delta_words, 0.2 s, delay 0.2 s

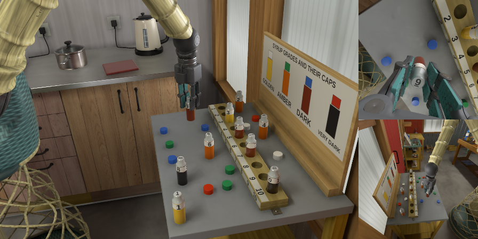R 4 504 1029, 0 100 1, 82 0 -58, 28. Base. Camera 1497, -3 49 87, 100 7 0

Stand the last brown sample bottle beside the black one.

R right 42 up 46 near 63 ccw 3 close 10 B500500500
